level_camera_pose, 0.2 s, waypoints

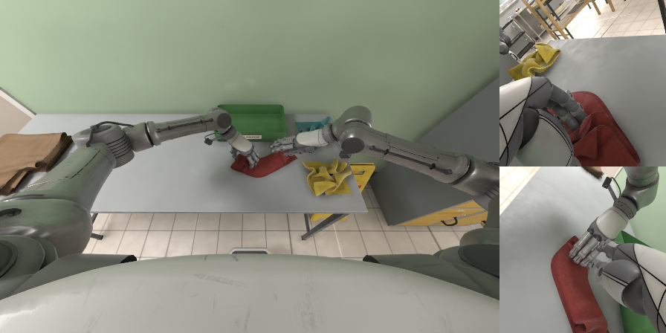R 191 537 377, 0 100 0, -95 0 31, 39, tips 30 105 101, 29 155 105, 5 165 110, -19 157 106. L -28 633 429, 3 100 -1, -90 3 44, 65, tips 12 -10 134, 25 -92 135, 7 -91 136, -11 -93 131. Base. Head 0 57. Camera 1454, 0 84 54, 100 0 0
R548634344500600500405500531039t500500500i500500500m500500500r500500500 L493658357503600499410503544065t500500500i500500500m500500500r500500500 B500500500 E500500

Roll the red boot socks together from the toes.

Rt500499501 L492658358503600499410503544049t502491500i500509500m500509500r500509500
